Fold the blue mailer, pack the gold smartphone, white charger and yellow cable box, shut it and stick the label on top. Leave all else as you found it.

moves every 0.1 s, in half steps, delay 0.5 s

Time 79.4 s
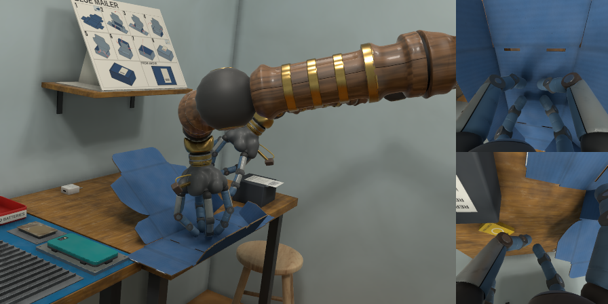C512 R501599639444583505424451458010t500486679i640500661m500515679r361500661e640514654 L497620560518598497404517477038t500528676i529500679m501470679r468506677e501521463

R524508461475472496500e490544485 Lt500527507r494509501
R522510458474472494500e483542482 Lt500524505r495507500
R522508453474472494500e475542480 Lt500523504
R524508452474472494500e477538479 Lt500525505
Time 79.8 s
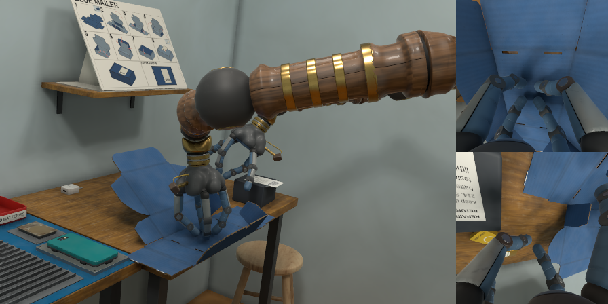C512 R506600634449584481430446453010t500486679i640500661m500515679r361500661e644515654 L495620560517598497404516477030t500520677i529500679m501470679r476491678e501521463

R527506451475472496500e472536479 Lt500525507r498502501
R528504448475472496500e470534478 Lt500523509r496502502
R531504449476474493500e468528479 Lt500514509r495501503
R530504447476474493500e462528477 Lt500507508r494501504
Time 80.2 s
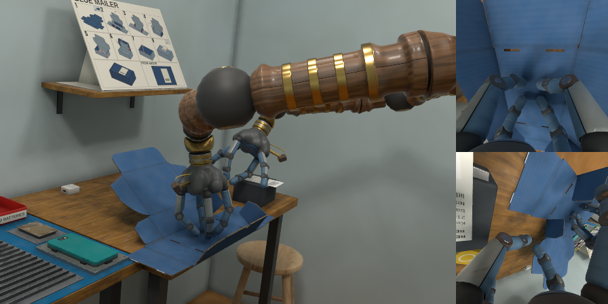C512 R513601626458579455438439451010t500486679i640500661m500515679r361500661e644524652 L497620560517598496404516477037t500527677i529500679m501470679r472498679e501521463

R526500456481478495500e469522481 Lt500503507r493501504
R518500467486484496500e475516484 Lt500505507
R511498483e484508491
R505500493497498499500e488504495
